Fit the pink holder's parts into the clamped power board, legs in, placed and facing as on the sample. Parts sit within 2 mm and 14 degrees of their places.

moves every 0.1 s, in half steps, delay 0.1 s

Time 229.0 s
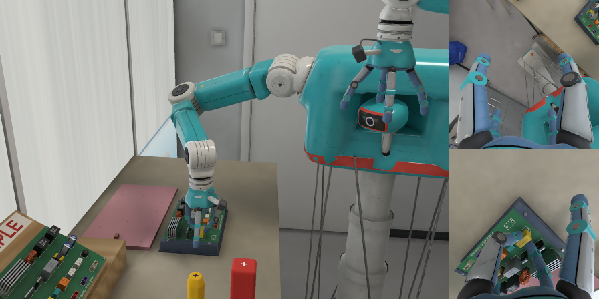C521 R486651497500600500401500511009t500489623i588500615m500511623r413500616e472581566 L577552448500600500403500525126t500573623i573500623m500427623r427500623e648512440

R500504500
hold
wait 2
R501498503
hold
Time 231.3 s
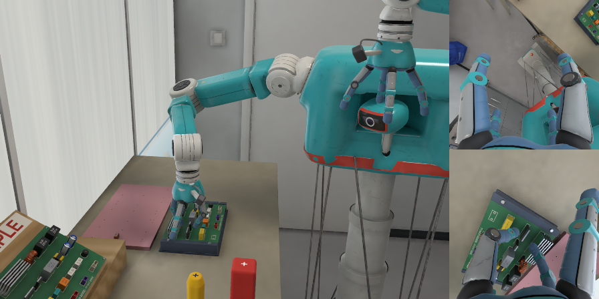C521 R475647498499600498408500540026t500480623i596500609m500520623r404500609e473579569 L577552448500600500403500525126t500573623i573500623m500427623r427500623e648512440

R379494510496594505500
R379500510496594507500e505522491
R380506510497592508500e503528480
R385514510499588508500e497528465
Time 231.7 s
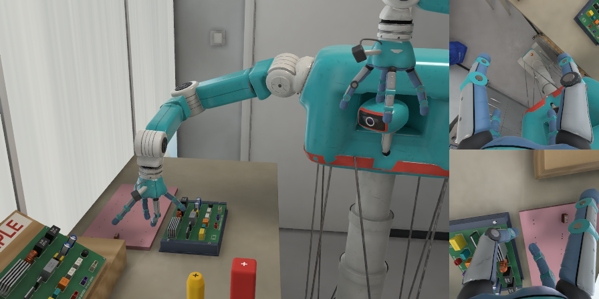C521 R449646500494600497457500590027t500480623i596500609m500520623r404500609e474581570 L577552448500600500403500525126t500573623i573500623m500427623r427500623e648512440

R403522507500574506500e497528459
R423530503500560506500
R455532502501534504500
R484530503501512503500
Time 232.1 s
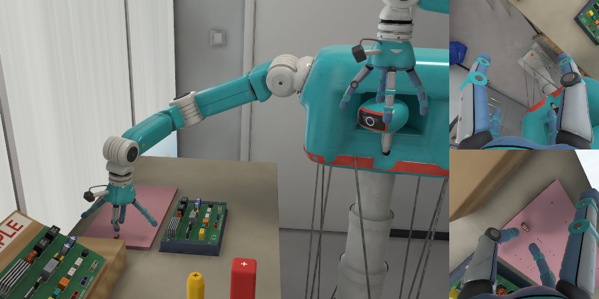C521 R430651502490599501504499600027t500480623i596500609m500520623r404500609e473587562 L577552448500600500403500525126t500573623i573500623m500427623r427500623e648512440

R497516501499502502500
hold
hold
hold
hold
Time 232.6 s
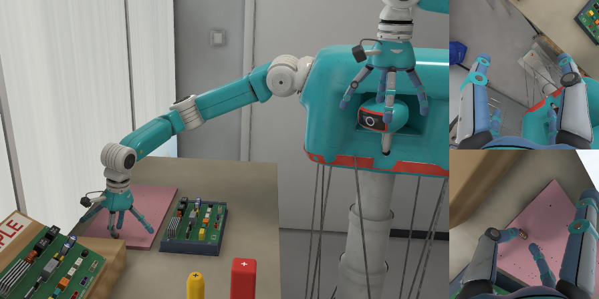C521 R428655502489599502510499600027t500480623i596500609m500520623r404500609e474589560 L577552448500600500403500525126t500573623i573500623m500427623r427500623e648512440

R500500500
R499504497
R499508496
R501508498t500504500m500495500
R501510503t500505500
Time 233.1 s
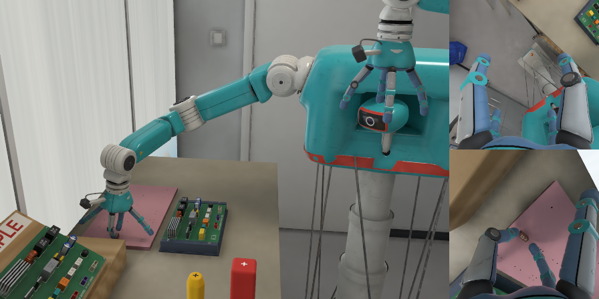C521 R428656501489599502510499600027t500480623i596500609m500520623r404500609e474590559 L577552448500600500403500525126t500573623i573500623m500427623r427500623e648512440

R501508503t500505500m500494500
R501506503t500505500m500494500
Rt500502500m500498499
R500500500t500503498i499500501m500495497r502500502
